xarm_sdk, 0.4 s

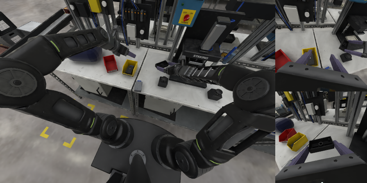R 623 -18 156, 63 59 -50, 69 -73 0, 99. L 552 241 264, 63 -28 -72, -40 -92 0, 74. Camera 36 21 687, 48 15 -86, 30 -95 0
right.set_servo_cartesian([623.4, -17.8, 155.5, 179.6, -59.7, 43.7])
right.set_gripper_position(765)
left.set_servo_cartesian([552.1, 240.6, 264.2, 179.7, -43.9, -23.5])
left.set_gripper_position(573)

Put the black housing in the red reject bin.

right.set_servo_cartesian([640.1, 74.5, 167.2, 179.5, -60.0, 60.9])
right.set_gripper_position(720)
left.set_servo_cartesian([612.0, 173.6, 249.2, 179.8, -38.9, -20.1])
left.set_gripper_position(550)
